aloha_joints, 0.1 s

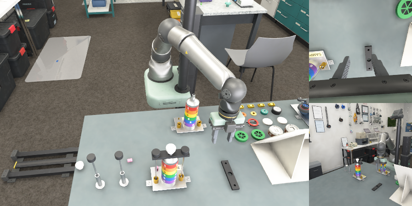R joints -86 45 35 68 -27 70 30, -118 628 129, 0 9 -100, -100 -1 0, 50. Torso joints 437. Camera 188 1133 789, -7 -74 -66, -100 10 0
[-1.493, 0.778, 0.609, 1.195, -0.478, 1.217, 0.517, 0.45, 0.437]

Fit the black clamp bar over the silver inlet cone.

[-1.563, 0.906, 0.578, 1.025, -0.519, 1.219, 0.497, 0.45, 0.437]
